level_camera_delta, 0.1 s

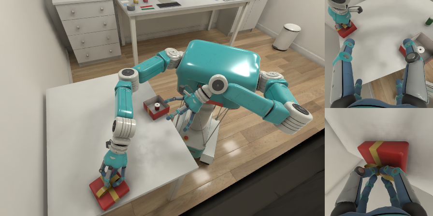R -160 641 176, -24 73 -64, 96 7 -28, 16, tips 0 -12 122, 10 0 121, 0 17 123, -15 0 122. L 85 554 427, -68 72 -17, -57 -36 74, 126, tips 0 73 123, 73 0 123, 0 -73 123, -73 0 123. Camera 1432, 4 77 64, 100 -5 0

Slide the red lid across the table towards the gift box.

R509502533501500500485t500505498i494500497m500492496r510500496 L498498504492513509500
